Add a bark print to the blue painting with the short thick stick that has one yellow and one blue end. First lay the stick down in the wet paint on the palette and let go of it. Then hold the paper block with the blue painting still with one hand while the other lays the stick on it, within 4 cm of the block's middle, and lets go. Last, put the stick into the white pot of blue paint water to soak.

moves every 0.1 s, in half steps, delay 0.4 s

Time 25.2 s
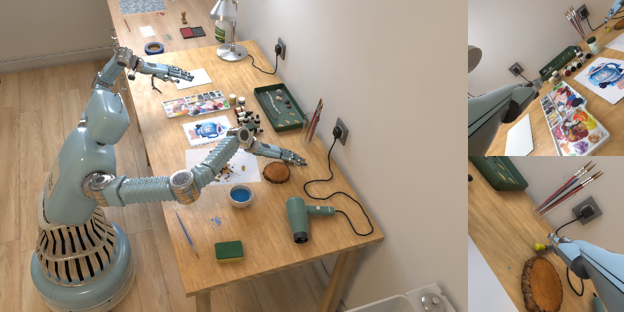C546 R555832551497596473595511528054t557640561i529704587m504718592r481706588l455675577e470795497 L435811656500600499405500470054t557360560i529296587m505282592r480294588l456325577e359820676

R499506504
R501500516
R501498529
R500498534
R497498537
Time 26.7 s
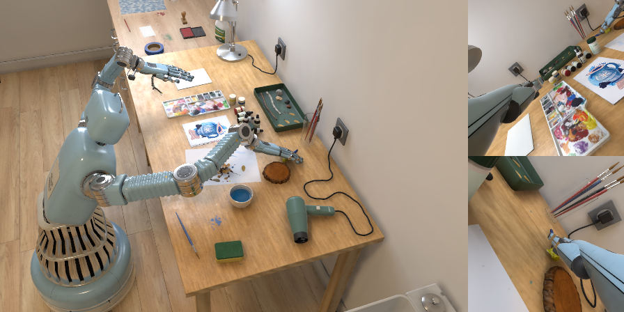C546 R551839564496595468595514529054t557640561i529704587m504718592r481706588l455675577e471796507 L435811656499600499405499470054t557360560i529296587m505282592r480294588l456325577e359820676

hold
hold
R490496507499498503500
R478494515
R472494517497496503500
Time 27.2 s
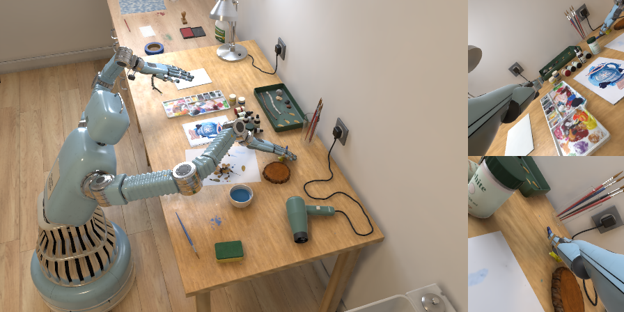C546 R546839566495594467594515530054t557640561i529704587m504718592r481706588l455675577e471795507 L435811656500600499405499470054t557360560i529296587m505282592r480294588l456325577e360820676

R471494515497496503500
R471496515497496503500
R469496514497496503500
R468496512497496503500
R470494511497496503500
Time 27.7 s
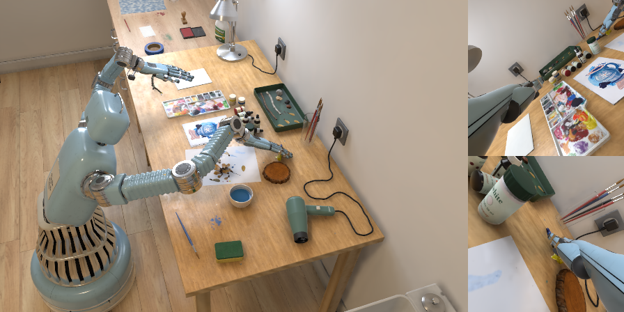C546 R541838570494593465593518532054t557640561i529704587m504718592r481706588l455675577e471794508 L435811656500600499405499470054t557360560i529296587m505282592r480294588l456325577e360820676

R472494511497496503500
R474496510497496503500
R485496507
hold
R501492497504500501500
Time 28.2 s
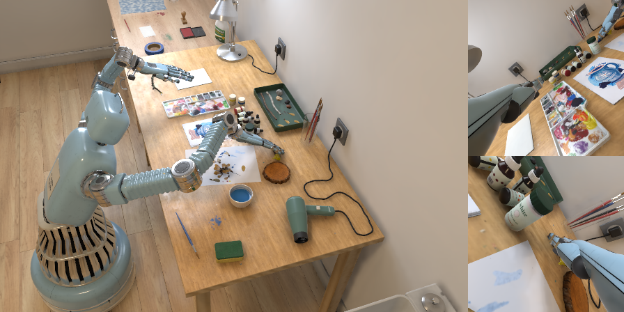C546 R533837573493592462591521535054t557640561i529704587m504718592r481706588l455675577e470792508 L435811656499600499405499470054t557360560i529296587m505282592r480294588l456325577e360820676

R503482497508498500500
R507470496516496497500
R511462496522494497500e496492466
R520454496527492498500e494494462
R525450500530492497500e496498466
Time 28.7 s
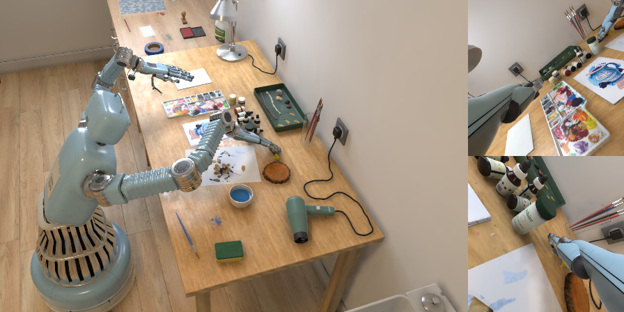C546 R531835574493593464591521537054t557640561i529704587m504718592r481706588l455675577e470792507 L435811656500600499405499470054t557360560i529296587m505282592r480294588l456325577e360820676

R530454503532492496500
R528456502530494495500
R523468499522496497500
R515480502516496497500
R508488500
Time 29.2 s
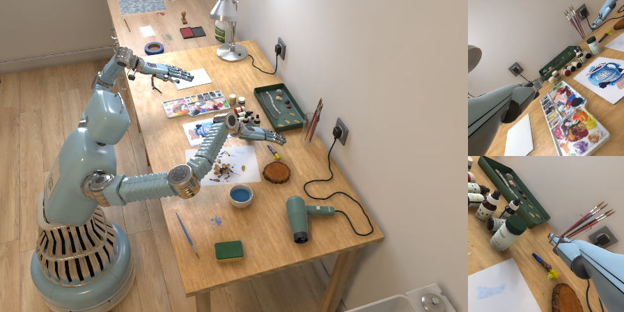C546 R537823575498599488588508547054t557640561i529704587m504718592r481706588l455675577e469791498 L436811656500600499405499470054t557360560i529296587m505282592r480294588l456325577e360821676

hold
hold
R498500501
Ri500500501
Rt511493505i499495509m500497504r500498502
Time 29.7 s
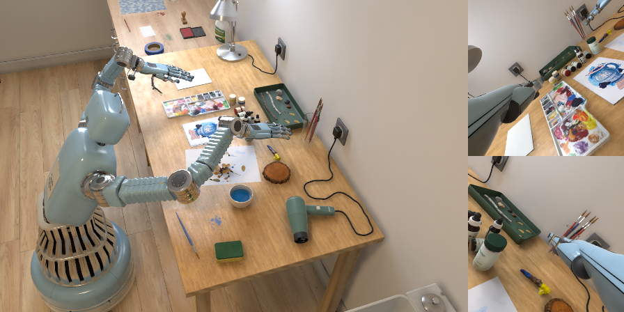C546 R541818576500600500586500550054t557640561i529704587m504718592r481706588l455675577e469792495 L435811656500600499405499470054t557360560i529296587m505282592r480294588l456325577e360821676

Rt525470526i499483521m501484518r500478524l501492511
Rt516441550i498467531m502462530r505413542l508452535
Rt479418559i497462528m502453526r509371503l520403519
Rt442417540i498479514m501459514r508394452l522403473
Rt444445516i499485507l505442454
Rt471472500m500490501l507485469
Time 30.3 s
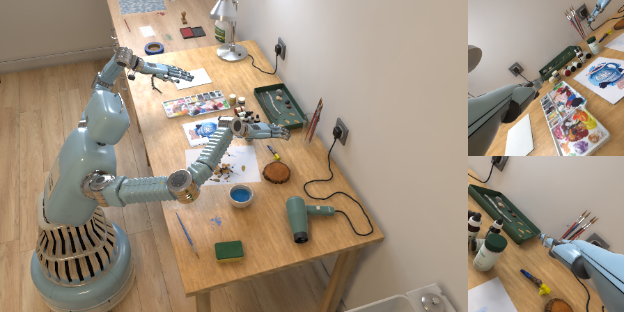C546 R541818576500600500587500550060t577622577i528691604m505706606r481689608l456668586e469792496 L435811656500600499405499470054t557360560i529296587m505282592r480294588l456325577e360820676

Rt488488497r500499493l505499492
Rt494492498l503500496
Rt496497498
R503500501t499505499i500493500m500493500
R512508505502502499500t500511502i500487500m500487500
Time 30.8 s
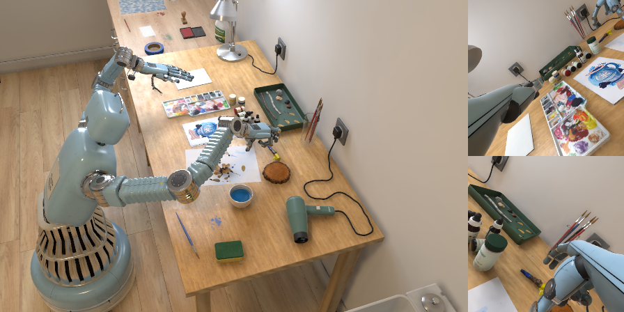C546 R541818576500600500587500550108t520526628i526656627m506656627r490563573l478560566e469792496 L435811656500600499405499470054t557360560i529296587m505282592r480294588l456325577e360820676

R522516510502506499500t500518501i500488500m500487500
R529520514501508497500t500511500i500488500m501487501
R530520516501506497500t500509499i500488500m501487500
R531520513501506497500i500488500m500488500
R529522512501506496500t500504498i500488500m500488500
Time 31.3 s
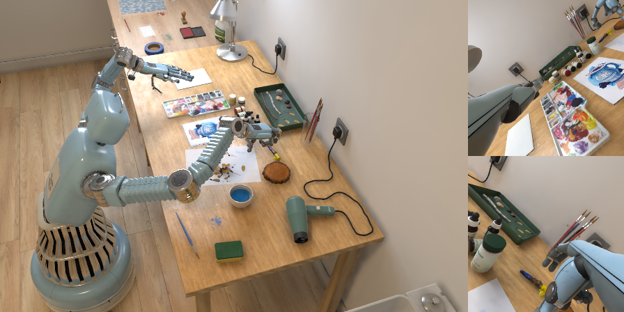C546 R543819577500600501587499549098t517531628i526645627m506645627r490563571l479560564e469793496 L435811656500600499405499470054t557360560i529296587m505282592r480294588l456325577e360820676

R524526511501506496500t500504499i500488500m500488500
R522530510501506497500t500510500i500488500m500488500
R517532507t500512500i500495500m500495500
R512532505t500512500i500495500m500495500
R508528504t500512499i500496500
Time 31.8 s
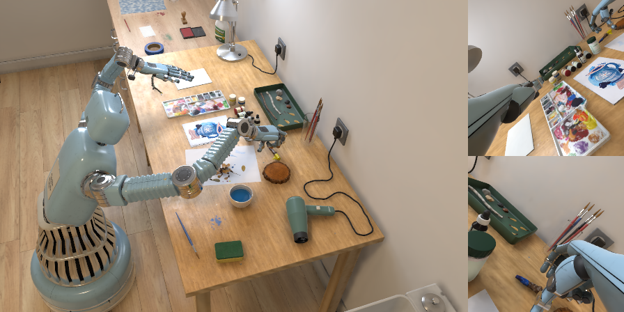C546 R551825581502600501590497544066t516542628i526625627m507625627r490563571l479560563e471796504 L435811656500600500405499470054t557360560i529296587m505282592r480294588l456325577e360820676

R504522501t499500500i500499500m500499500
R500512500t500502500i500497500m500497500r500500499l501500498
Rt500505499i500499500m500499500r500500501l501500499
Rt500505499r500500501
Rt500505499
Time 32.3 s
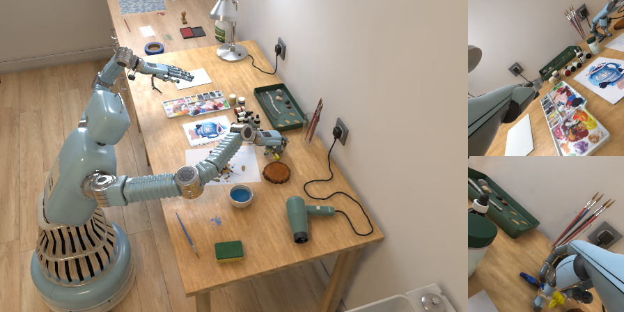C546 R555834583503600502591497542039t516559627i526615627m507614627r490563571l479560563e472801508 L435811656500600499405499470054t557360560i529296587m505282592r480294588l456325577e360820676

Rt500501500i500497500m500497500r500500499
R503502495500492500500t500503500i500495500m500495500r500500496l501500497
R506502492500486500500t500505500i499493500m500494499l501500496e499500490
R506502492t500506500i499494500m500495499r500500496
Rt500507498i500493499m500494499r500500496l501500496
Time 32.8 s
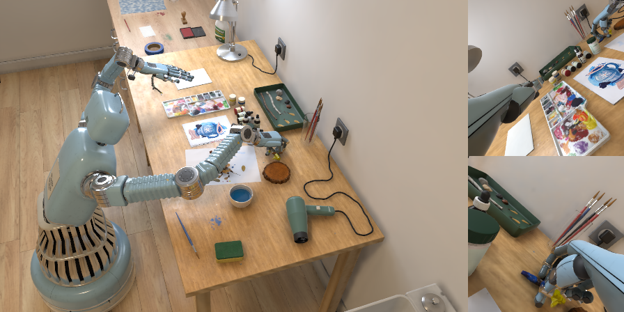C546 R555835583503600502591497542032t516564627i526613627m507613627r490563572l479560563e472802508 L435811656500600499405499470054t557360560i529296587m505282592r480294588l456325577e360820676

R499502498500498500500t500506499m500495500r500500496
Rt500505499i500496500m500496500r500500496l501500497
Rt500504500i500497501m500497500r499500496l501500497
R500504500t500503499i499497500m500496499r499500496l500500497
Rt500507497i499493499m499492499l500500497
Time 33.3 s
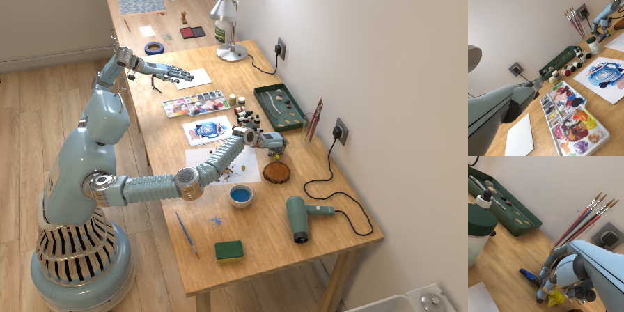C546 R556835582503600502588497548014t516573626i525603626m507603626r491563565l479561557e472802506 L435811656500600499405499470054t557360560i529296587m505282592r480294588l456325577e359820676

Rr500501498l500501498
Rt501507497m500495500r500502498l500501498
Rl500501498
Rr499502498
R500504500
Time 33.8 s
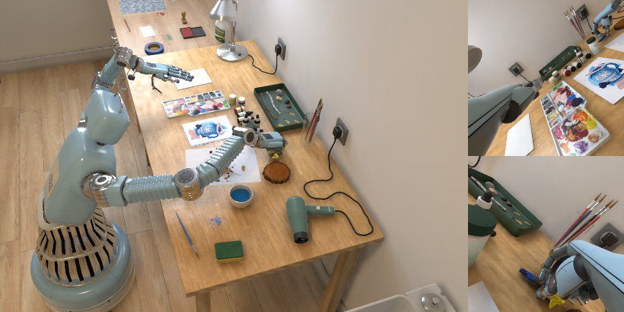C546 R556834582503600502588497548009t516574627i525600627m506600627r491562560l479561552e472802506 L435811656500600499405499470054t557360560i529296587m505282592r480294588l456325577e359820676

R498490501
R495472497500498500500
R484444497500492500500
R470428492500488500500
R450436493498486501500
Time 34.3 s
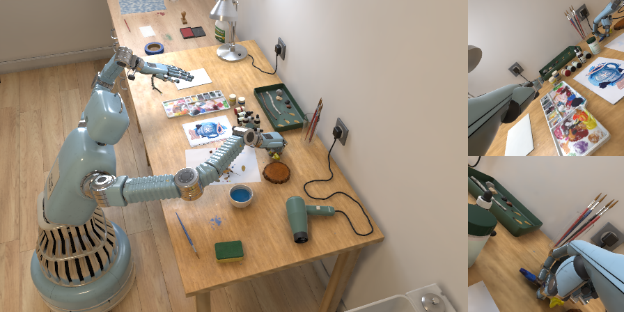C546 R556834582502600502588497548009t516574626i525600627m507600627r490565557l478562551e472801506 L436811656499600499405499470054t557360560i529296587m505282592r480294588l456325577e359821676

R431452492499484503500
R417468496499486503500e486476448
R411480496499488503500
R409488497499488503500
R413490498499488503500
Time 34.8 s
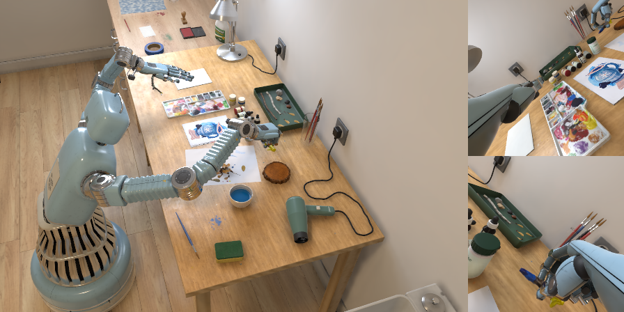C546 R545819580502600501582497557009t516574626i525600627m507600627r490565557l478562551e470795499 L435811656500600499405499470054t557360560i529296587m505282592r480294588l456325577e359820676

R428496497499490504500
R448498500499492504500
R473500500
hold
hold
